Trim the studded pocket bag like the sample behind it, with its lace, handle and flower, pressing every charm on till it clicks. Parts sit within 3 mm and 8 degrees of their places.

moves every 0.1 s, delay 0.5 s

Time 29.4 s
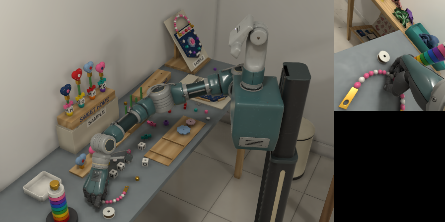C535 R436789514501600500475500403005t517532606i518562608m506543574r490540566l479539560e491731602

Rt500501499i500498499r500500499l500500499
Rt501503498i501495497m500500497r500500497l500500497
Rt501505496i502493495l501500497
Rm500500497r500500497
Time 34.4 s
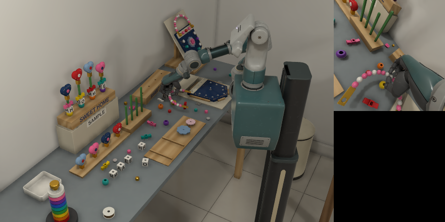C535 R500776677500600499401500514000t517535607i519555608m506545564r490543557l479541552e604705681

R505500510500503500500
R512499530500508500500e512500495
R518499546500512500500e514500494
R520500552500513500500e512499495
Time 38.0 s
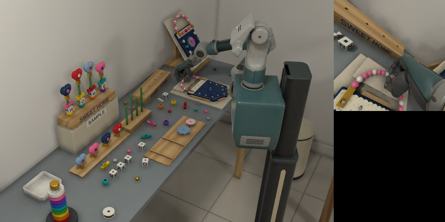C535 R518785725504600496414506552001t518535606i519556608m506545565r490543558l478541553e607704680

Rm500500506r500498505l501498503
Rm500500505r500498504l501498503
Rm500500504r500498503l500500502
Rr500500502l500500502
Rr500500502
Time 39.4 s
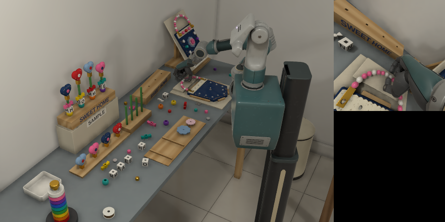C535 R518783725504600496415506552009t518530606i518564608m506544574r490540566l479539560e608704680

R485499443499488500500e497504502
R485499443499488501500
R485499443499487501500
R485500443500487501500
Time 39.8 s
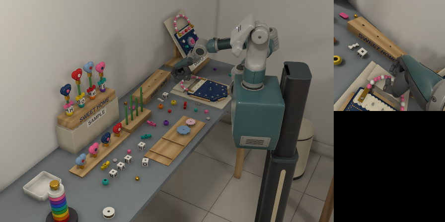C535 R515777712504600497410505543011t517529606i517565608m506544574r490540566l479539560e611703678

R485500443500488500500
R485500442499488500500
R485500443499488500500e473509509
R486500443500488501500
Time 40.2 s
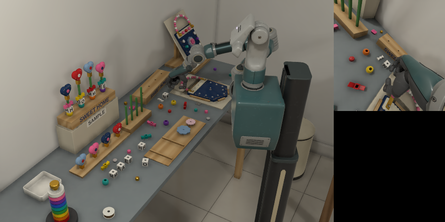C535 R508776688505600497404505526011t517529606i518566608m506544574r490540566l479539560e609704679

R486499443500488501500
R486499443499487501500
R485500443499487501500
R486500444500488501500
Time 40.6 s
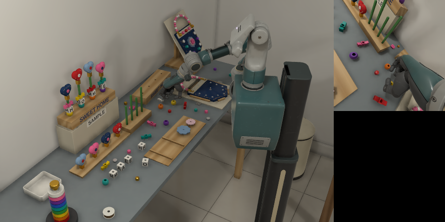C535 R501776665505600498400505508011t517529606i518566608m506544574r490540566l479539560e602705682

R486500443500488500500
R486499444500488500500e444508496
R486499443499488501500
R486499444500488501500
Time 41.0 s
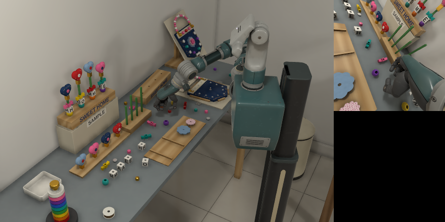C535 R494776641504600498401504490011t517529606i518566608m506544574r490540566l479539560e587708686

R486500443500488501500
R486500444500488501500
R486500444499488501500e447507473
R486500444499488501500
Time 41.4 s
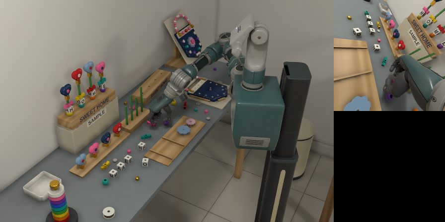C535 R487776617504600498404504472011t517529606i518566608m506544574r490540566l479539560e564713687

R486499443500487501500
R486499443500487501500
R486500444500488501500e459503461
R487502447499489502500e465502461
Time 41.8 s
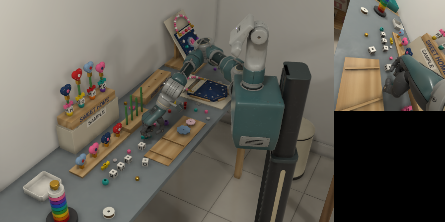C535 R480776594503600499410502456011t517529606i518566608m506544574r490540566l479539560e539717679

R488504450499489502500
R490508458500491501500
R493510468500493501500
R496512481
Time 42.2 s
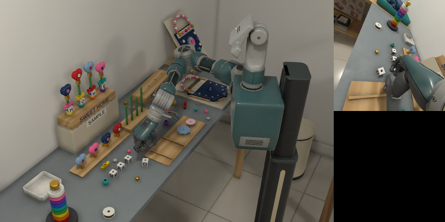C535 R474776573503600499419502442011t517529606i518566608m506544574r490540566l479539560e517720665

R499512492
R500507497500499500500
hold
R501500499
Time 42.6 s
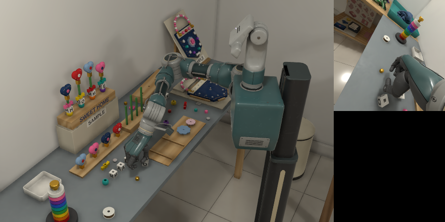C535 R468777551501600499429500429011t517529606i518566608m506544574r490540566l479539560e503721649

hold
hold
hold
R501505500500501500500
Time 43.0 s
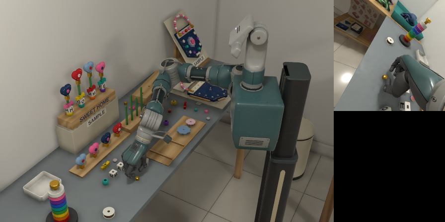C535 R466782545501600499433500426011t517529606i518566608m506544574r490540566l479539560e501724645

R502511500
R502514500
R501513500
R501511499
R501507499
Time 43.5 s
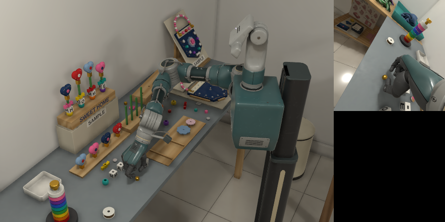C535 R466783545501600499433500426011t517529606i518566608m506544574r490540566l479539560e501724645

R501503499
R501501499
hold
Rt500504500i500495500
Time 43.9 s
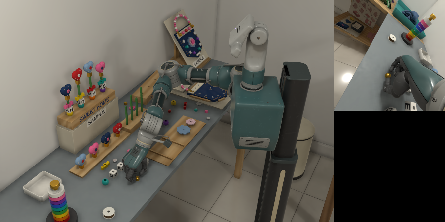C535 R467788545501600499433500426011t517529606i518566608m506544574r490540566l479539560e501728645

hold
Rt500504500i500495500
Ri501495500
Rt500501500i500497500
Rt500499499i500498498
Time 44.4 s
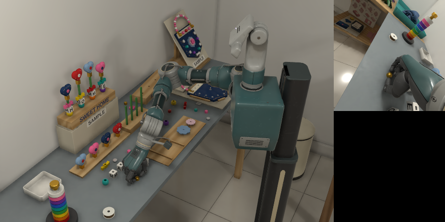C535 R467790545501600499433500426011t517529606i518566608m506544574r490540566l479539560e502729644

Rt501502498i501497497m500500498r500500498l500501498
Rt501504498i501495497m500500497r500500497l501500497
Ri501496498m500500497l501501497
Rt500506498i501494498m500500497r500500497l501501497
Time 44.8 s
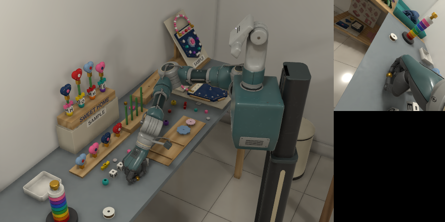C535 R467790545501600499433500426005t517532606i518561608m506544574r490540566l479539560e502729644

Ri501493498m500500497r500500497
Rm500500497r500500497l500500498
R501497499i501493497m500500497r500500497l500500498
R501491500
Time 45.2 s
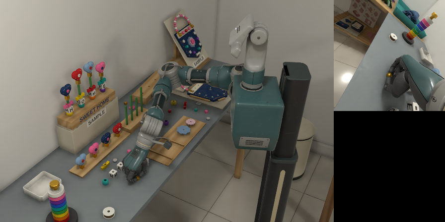C535 R467790545501600499433500426004t518532606i518560607m506544572r490540564l479539558e502729644

R503483505m500500497r500501497l500501498e501487507
R506479513
R511480525500501500500
R516484536m500501498r499501499l500501499
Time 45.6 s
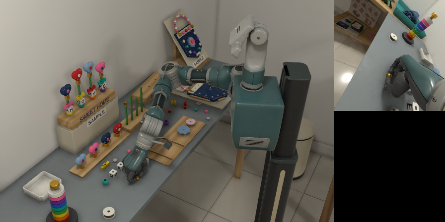C535 R467789545501600499433500426004t518533606i518560608m506544568r490540560l479540555e502729644

R520490545500501500500
R522495549500502500500e538491544
R523498551r500501499e543490542
R523499551501501500500e549490542
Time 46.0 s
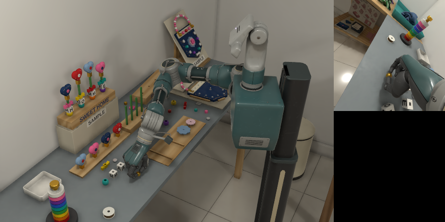C535 R468784547501600499433500426004t517533607i518559608m506544565r490541557l479541552e503724647

R522499551501501500500e553489538
R522499550500501499500
R522499550500502499500
R523499550
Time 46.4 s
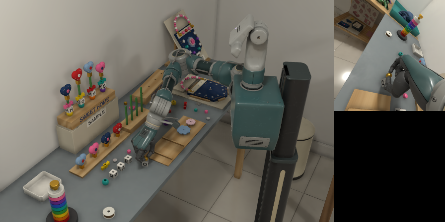C535 R475779566501600499431500428004t517533607i518559608m506545563r490542556l478542551e516721664

R523500551501501500500
R522500551500501500500
R522499551500502500500
R522499551
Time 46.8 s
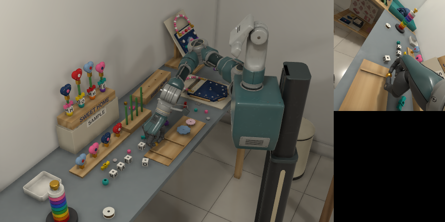C535 R485779588500600499430500429004t517533607i518559608m506545563r490543556l478542551e538716679

R522499551501501500500
R521500551501501500500
R522500551500501499500e550495490
R522499551500501499500e546498488
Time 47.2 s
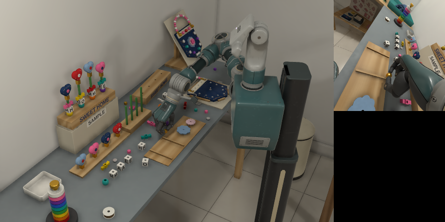C535 R495778610500600499428499430004t517533607i518559608m506545563r490543556l478542551e566712687

R522499551500501500500e541500487
R522500551501501500500
R521500551501501500500
R521499551501501500500
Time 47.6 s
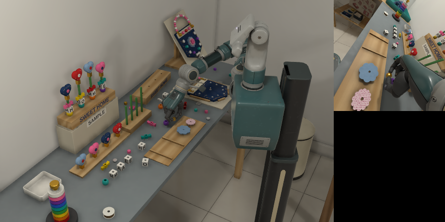C535 R504778632500600499427499432004t517533607i518559608m506545563r490543556l478542551e592708685

R521499551500501500500
R521499551500501499500e513506493
R521500551500501499500
R521499551501502500500
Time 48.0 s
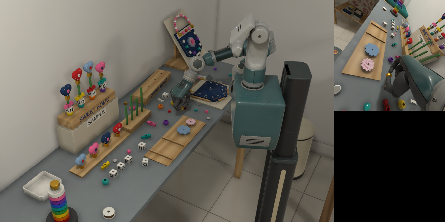C535 R514778654500600499425499434004t517533607i518559608m506545563r490543556l478542551e609707679

R521499551
R522500551501501499500
R521500551500501499500
R520500549
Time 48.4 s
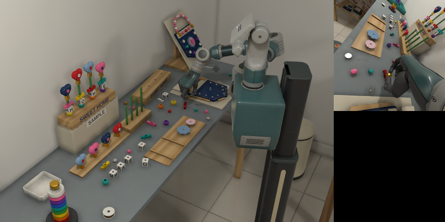C535 R524778676500600498424499435004t517533607i518559608m506545563r490543556l478542551e617708675

R518499545500502500500
R516499539
R512499527
R505499512
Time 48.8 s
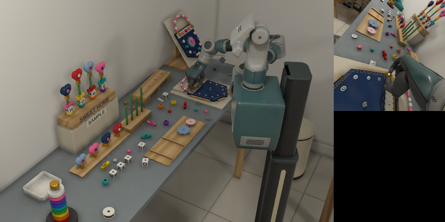C535 R534777698500600499423499437004t517533607i518559608m506545563r490543556l478542551e618710674

R501499502
hold
hold
R504500508
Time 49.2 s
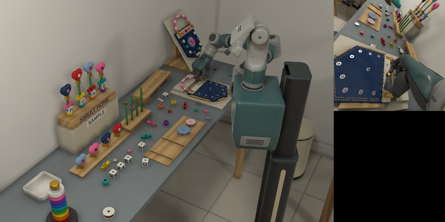C535 R541777715499600498421498438004t517533607i518559608m506545563r490543556l478542551e613711677

R507500517501501500500
R506502515
R504503508
hold
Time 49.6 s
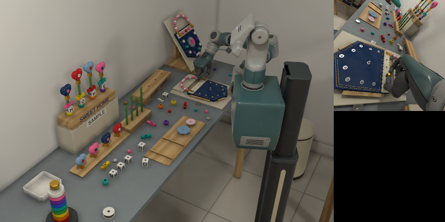C535 R543777721500600498421499438004t517533607i518559608m506545563r490543556l478542551e612711678

R500500500
hold
hold
hold
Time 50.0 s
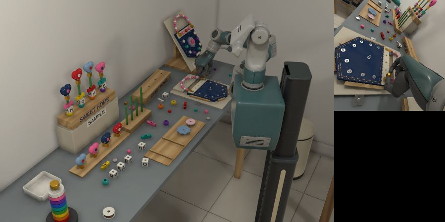C535 R545778726499600499421499439004t517533607i518559608m506545563r490543556l478542551e609711679

hold
R500499498
R500499497
hold
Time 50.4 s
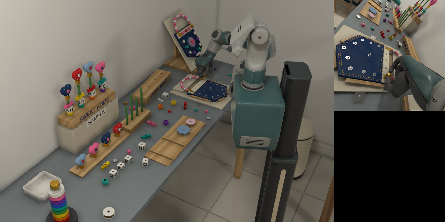C535 R546778727500600499421499439004t517533607i518559608m506545563r490543556l478542551e609712679

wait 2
R500503501
R500506502
R500507501
R499506499
R500504499
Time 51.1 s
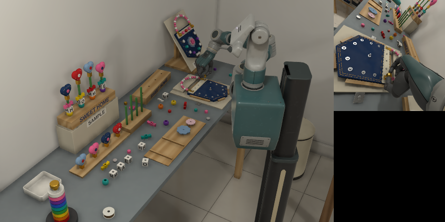C535 R546778726500600499421499439004t517533607i518559608m506545563r490543556l478542551e609712679

R500503499
hold
hold
Rt501504498i501495498
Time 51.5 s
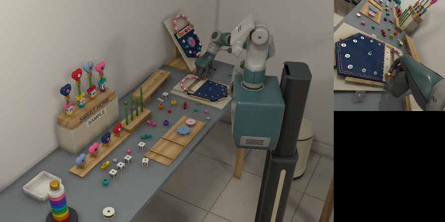C535 R546781727500600499421499439004t517533607i518559608m506545563r490543556l478542551e608712680

Rt500501499i500498499
Rt500499500i500501500
Rt500498500
R500500498t500497500i500502500
Rt500497501i500503500
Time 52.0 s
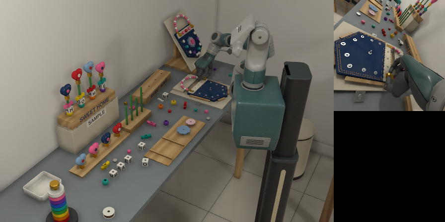C535 R546782727499600499421499439004t517533606i518559608m506545563r490543556l478542551e607712680

Rt500496500i500504500
Rt500499500m500499504r500500503l500498502
Ri499502500m500498507r500499504l500499503
Rm500498507r500498507l501498506
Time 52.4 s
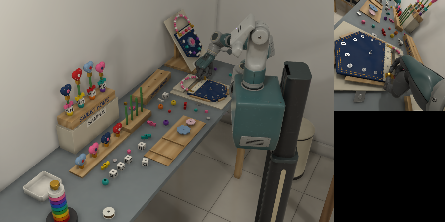C535 R546782727500600499421499439006t518532606i518561608m506545563r490543556l478542551e607712680

R500497499t500503500i500496499m500500508r500498508l501499507
R501492499t500505500i501494500m500501505l501499505
R501487500
Rt500503500i501495500
